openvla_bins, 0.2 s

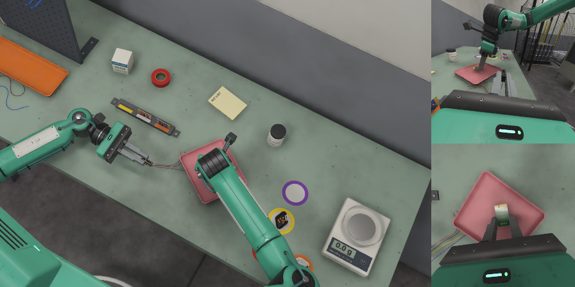R 4 83 1581, 4 13 99, 95 30 -8, 27. L -207 44 1509, 86 49 -12, -51 81 -31, 9. Camera 1494, 6 -42 -91

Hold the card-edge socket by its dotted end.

128 128 128 128 128 128 2 128 127 127 112 126 124 1
